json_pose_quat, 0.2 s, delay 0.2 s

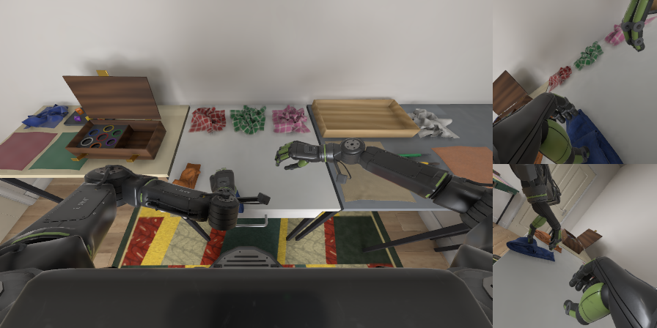R 445 -140 851, 12 48 -87, 22 85 49, 24, tips 15 27 124, 21 66 125, 4 67 125, -13 67 122, -27 68 110. L 366 59 826, 23 4 -97, -96 -16 -23, 56, tips 15 -11 124, 21 -82 125, 4 -83 125, -12 -83 122, -28 -85 109. Base. Head 0 55. Camera 94 -1 1362, 57 0 -82, 0 -100 0
{"right": {"position": [0.445, -0.140, 0.851], "rotation": [0.029, 0.120, 0.960, 0.251], "gripper": 0.024, "thumb": [0.015, 0.027, 0.124], "index": [0.021, 0.066, 0.125], "middle": [0.004, 0.067, 0.125], "ring": [-0.013, 0.067, 0.122], "little": [-0.027, 0.068, 0.110]}, "left": {"position": [0.366, 0.059, 0.826], "rotation": [0.089, -0.758, 0.642, -0.074], "gripper": 0.056, "thumb": [0.015, -0.011, 0.124], "index": [0.021, -0.082, 0.125], "middle": [0.004, -0.083, 0.125], "ring": [-0.012, -0.083, 0.122], "little": [-0.028, -0.085, 0.109]}, "base": [0.000, 0.000, 0.000], "head": [-0.002, 0.961]}

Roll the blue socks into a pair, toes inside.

{"right": {"position": [0.444, -0.139, 0.851], "ring": [-0.012, 0.067, 0.122], "little": [-0.027, 0.069, 0.110]}, "left": {"position": [0.365, 0.061, 0.828], "rotation": [0.095, -0.760, 0.638, -0.078], "gripper": 0.050, "thumb": [0.015, -0.017, 0.124], "index": [0.021, -0.077, 0.125], "middle": [0.004, -0.078, 0.125], "ring": [-0.012, -0.078, 0.122], "little": [-0.028, -0.081, 0.109]}, "head": [-0.004, 0.961]}
